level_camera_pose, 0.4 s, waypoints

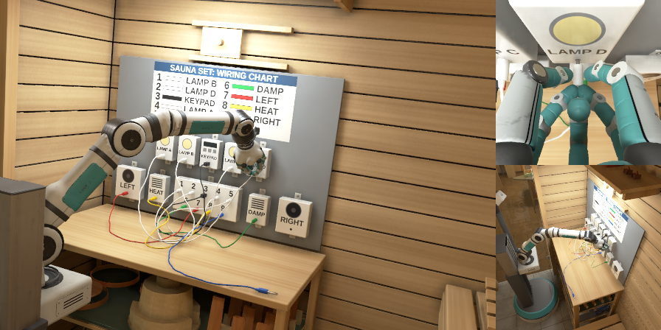R 55 332 1773, 25 74 62, 32 54 -78, 18, tips 0 -24 147, 24 -8 147, 4 5 145, 13 -17 93, -6 -2 145. Base. Camera 609, 2 17 98, 99 -11 0
R514583693525574562532554422018t500500500i500500500m500500500r500500500l500500500 B500500500

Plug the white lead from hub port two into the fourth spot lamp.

R514582694529564572536562430017m493492493l511503493
